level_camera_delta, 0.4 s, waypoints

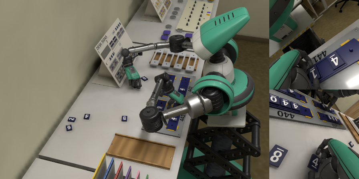R 5 1244 1621, -1 100 0, 51 0 -86, 29, tips 16 16 107, 16 77 108, 6 44 74, -10 41 66, -21 39 60. L 236 1228 1363, -4 100 -3, -96 -3 29, 21, tips 17 -22 107, 17 -70 108, 6 -45 63, -10 -42 56, -22 -42 51. Base. Camera 2023, 0 62 79, 100 0 0

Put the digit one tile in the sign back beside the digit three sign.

R500500500500500500489t501507500i501491500m500500500l500500500 L500501500500500500504t499503500i499498500m500500500r500501500l500500500
